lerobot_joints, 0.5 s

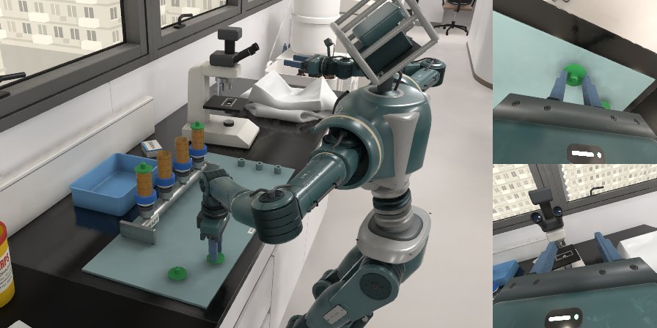R joints 69 103 -68 126 1 -24 -87, 496 -429 1191, 100 1 -1, 1 -100 1, 72. L joints 91 92 -109 128 -101 76 -125, 300 379 887, 0 -1 -100, -31 95 -1, 29. Torso joints 402. Base. Camera -269 1227 1662, 44 -77 -45, -86 -51 3
{"right_j1.pos": 68.7, "right_j2.pos": 102.6, "right_j3.pos": -68.2, "right_j4.pos": 126.2, "right_j5.pos": 1.4, "right_j6.pos": -24.1, "right_j7.pos": -87.3, "right_grip.pos": 66, "left_j1.pos": 91.0, "left_j2.pos": 92.3, "left_j3.pos": -108.8, "left_j4.pos": 127.8, "left_j5.pos": -100.6, "left_j6.pos": 75.6, "left_j7.pos": -125.4, "left_grip.pos": 27, "t1.pos": 402.0, "forward.pos": 0.0, "left.pos": 0.0, "turn_left.pos": 0.0}

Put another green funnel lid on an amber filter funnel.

{"right_j1.pos": 68.7, "right_j2.pos": 102.6, "right_j3.pos": -68.2, "right_j4.pos": 126.2, "right_j5.pos": 1.4, "right_j6.pos": -24.1, "right_j7.pos": -87.3, "right_grip.pos": 66, "left_j1.pos": 91.0, "left_j2.pos": 92.3, "left_j3.pos": -108.8, "left_j4.pos": 127.8, "left_j5.pos": -100.6, "left_j6.pos": 75.6, "left_j7.pos": -125.4, "left_grip.pos": 0, "t1.pos": 402.0, "forward.pos": 0.0, "left.pos": -0.1, "turn_left.pos": 0.0}
